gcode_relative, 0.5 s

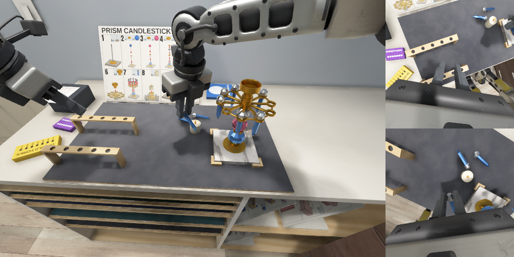R 475 50 136, 9 12 -99, 64 -77 -4, 18. L 407 296 191, 36 -22 -90, -52 -85 0, 24. Base. Head 3 44. Camera 122 5 412, 72 4 -69, 6 -100 0

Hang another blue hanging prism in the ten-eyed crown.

T1 G91 G1 X-12.4 Y-55.0 Z121.0 A17.0 B-16.1 C2.9 S9.7
